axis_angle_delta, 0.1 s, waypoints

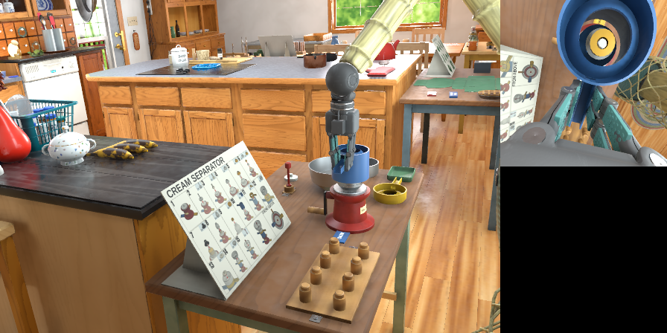R 584 33 229, 0 1 -100, -100 -4 0, 22. Base. Camera 206 1205 668, 47 -82 -34, -88 -48 -7

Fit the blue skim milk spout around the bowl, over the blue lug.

position: 0.0 0.0 -1.9; rotation: -0.34 -0.90 0.25 0.3; gripper: 0.0
base: 0.0 0.0 0.0
